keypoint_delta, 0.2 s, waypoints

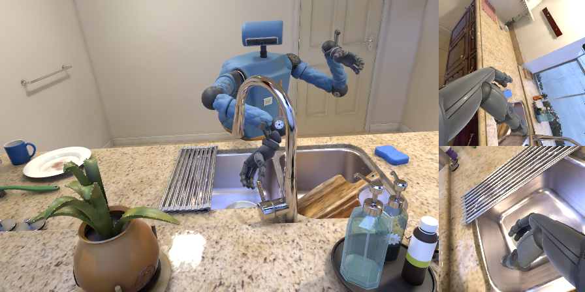R 71 563 843, -16 52 -84, -69 55 48, 47, tips 17 15 124, 26 78 125, 6 79 125, -15 78 121. L 565 280 1343, -40 3 -91, -85 -38 36, 96, tips 17 13 122, 29 -106 124, 6 -107 125, -18 -107 121. Camera 792, -4 44 90, 100 8 0

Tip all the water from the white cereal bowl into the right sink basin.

R501518516490502500501516516t500500500i500500500m500500500r500500500 L500500500499500500499500500
